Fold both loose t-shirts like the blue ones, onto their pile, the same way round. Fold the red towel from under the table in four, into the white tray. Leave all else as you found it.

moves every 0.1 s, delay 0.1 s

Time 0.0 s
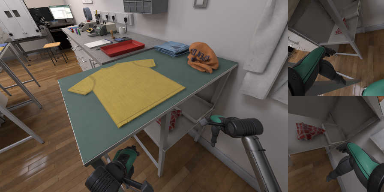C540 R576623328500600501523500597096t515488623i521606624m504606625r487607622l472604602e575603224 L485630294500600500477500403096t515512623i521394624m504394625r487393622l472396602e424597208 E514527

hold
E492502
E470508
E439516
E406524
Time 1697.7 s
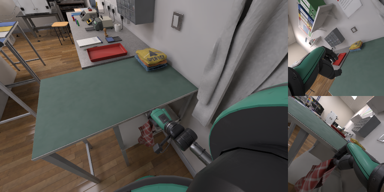C547 R514627332473586543454450573000t513546622i519556626m504554625r488548622l473550609e590587227 L417529313520585549468553422035t515478624i521428626m504428626r487427622l472426609e388562214 E472545

R501478500e500480499 L500479501e501477498
R500480500e500481499 L500480501e501479498
R500481500e500481500 L500480500e502480498
R500482500e499481500 L500482500e502480498
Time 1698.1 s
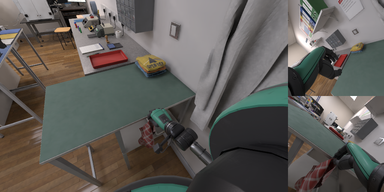C546 R513627334474586543454450573000t513546622i519556626m504554625r488548622l473550609e589587229 L416529314520585549468553421035t515478624i521428626m504428626r487427622l472426609e388561216 E472545

R500481500e499480499 L500482500e501480498
R500481500e499480499 L500481501e501479498
R500480500e499480499 L500480501e501479499
R500482500e499480499 L500482500e501480498
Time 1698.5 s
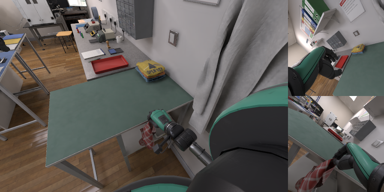C545 R513628335474586543454450573000t513546622i519556626m504554625r488548622l473550609e588589230 L416530316520585549468553421035t515478624i521428626m504428626r487427622l472426609e388562216 E472545

R500487500e498482500 L500488500e502484496
Re498490500 Le501492497
L500499500
hold
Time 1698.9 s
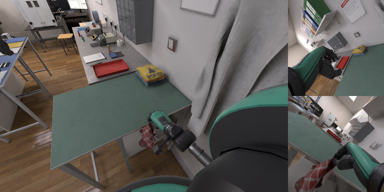C545 R513630335474586543454450573000t513546622i519556626m504554625r488548622l473550609e587590230 L415532316520585549468553421035t515478624i521428626m504428626r487427622l472426609e388563215 E472545

R500498500
hold
hold
L500499500
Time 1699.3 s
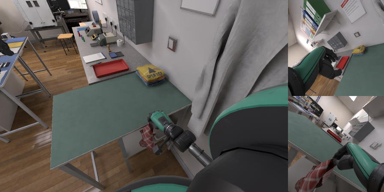C545 R513630335474586543454450573000t513546622i519556626m504554625r488548622l473550609e587590230 L415532316520585549468553421035t515478624i521428626m504428626r487427622l472426609e388563215 E472545

hold
hold
hold
hold
hold
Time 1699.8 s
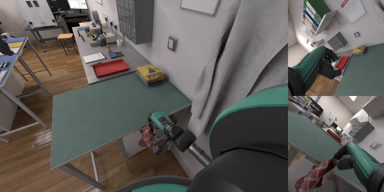C545 R513630335474586543454450573000t513546622i519556626m504554625r488548622l473550609e587590230 L415532316520585549468553421035t515478624i521428626m504428626r487427622l472426609e388563216 E472545

hold
hold
R493490505500499501500 L501506500502500501500
R487480511501498501500 L501512500505501501500
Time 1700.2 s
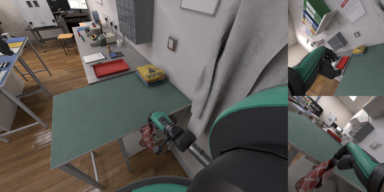C545 R512630335473586543454450573000t513546622i519556626m504554625r488548622l473550609e587590230 L415532316520585550468553422035t515478624i521428626m504428626r487427622l472426609e388563216 E472545

R484476513502498501500 L500514501506501500500
R484477513503498502500 L500514501505501500500
R484477513503497502500 L501514500505501501500
R485477513502497502500 L502515500505500501500
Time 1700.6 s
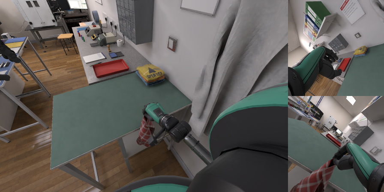C545 R505620341470584545453446570000t513546622i519556626m504554625r488548622l473550609e586593237 L415539317520581556466559427035t515478624i521428626m504428626r487427622l472426609e390569211 E472545

R485476513502498502500 L502515501506500500500
R484476512503498502500 L501515501506501500500
R483473511503498502500 L500517501506501500500
R483470510503498503500 L501519501507501500500
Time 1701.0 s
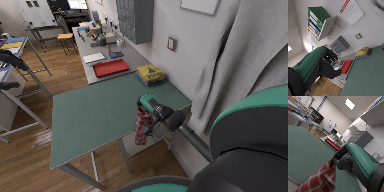C545 R498609346466582546452443566000t513546622i519556626m504554625r488548622l473550609e584597246 L416545317519575563465565432035t515478624i521428626m504428626r487427622l472426609e394575206 E472545

R483469510503497503500 L502520501507501499500
R483469509503497502500 L502520501507501499500
R483468510504498502500 L502520502507500499500
R482468510504498503500 L502520502507500499500
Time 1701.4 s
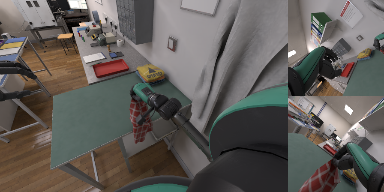C545 R490594351461578549452437561000t513546622i519556626m504554625r488548622l473550609e578601259 L417555318521567571466573441035t515478624i521428626m504428626r487427622l472426609e402584200 E472545

R482469509503498503500 L502520502508501500500
R483471509503498503500 L502519502507501499500
R488478506502498502500 L501515502501498493500
R494486503501499501500 L501510502495496488500
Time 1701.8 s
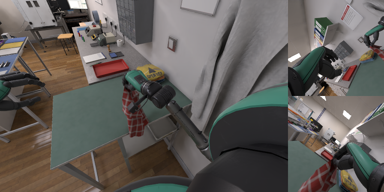C545 R483582355457574551452433557000t513546622i519556626m504554625r488548622l473550609e573602267 L418562319523560577467579448035t515478624i521428626m504428626r487427622l472426609e409590198 E472545

R497489501 L501507501493496486500
R497490500 L501506501493496485500
R497490501501499501500 L500507501492496485500
R496491501 L500507501492496485500
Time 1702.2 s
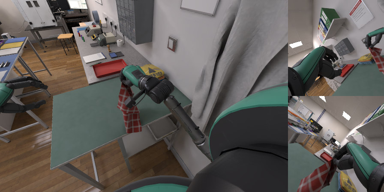C545 R481578355456574551452433556000t513546622i519556626m504554625r488548622l473550609e570603271 L418566320532562572488578439035t515478624i521428626m504428626r487427622l472426609e411591197 E472545

R496491502 L500507502493496486500
R496490501 L500507502493495486500
R496490501 L500507501492495486500
R497490501 L500507501493496486500
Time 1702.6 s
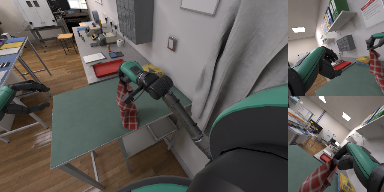C545 R479573356455573551452432556000t513546622i519556626m504554625r488548622l473550609e567603275 L419570320542561567512570429035t515478624i521428626m504428626r487427622l472426609e412592196 E472545

R497490501501499501500 L500508501493496485500
R496490501 L500508501492495485500
R496490501 L500508501492495486500
R497490501 L501507502493496486500
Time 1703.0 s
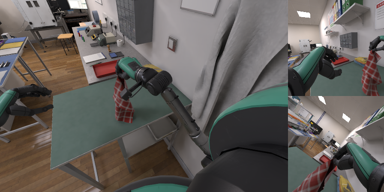C545 R478570356454573551452431555000t513546622i519556626m504554625r488548622l473550609e566602277 L419573321550559564529558424035t515478624i521428626m504428626r487427622l472426609e414593196 E472545

R497491501501500500500 L500507502493496486500
R496490501 L500508501493496486500
R496490501 L500508501493496485500
R496490501500499501500 L500508501493495485500
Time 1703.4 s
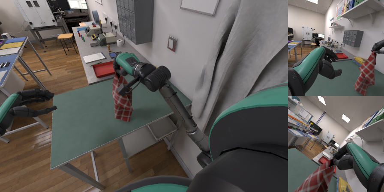C545 R476565357454572552452431554000t513546622i519556626m504554625r488548622l473550609e563602280 L419576321558553561545542421035t515478624i521428626m504428626r487427622l472426609e417595197 E472545

R496491501 L501508501492495486500
R497491502 L501508501492496486500
R497491501501500500500 L501508501493496486500
R496490501 L500508501493496486500
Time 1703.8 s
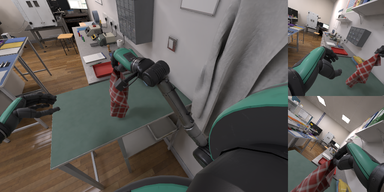C545 R474561358453572552452430553000t513546622i519556626m504554625r488548622l473550609e560601285 L420580322566545560558519421035t515478624i521428626m504428626r487427622l472426609e421598198 E472545

R496490501501499501500 L500508501493496486500
R497491501 L500507501493496486500
R499494501 L500504500495497492500
L501501500
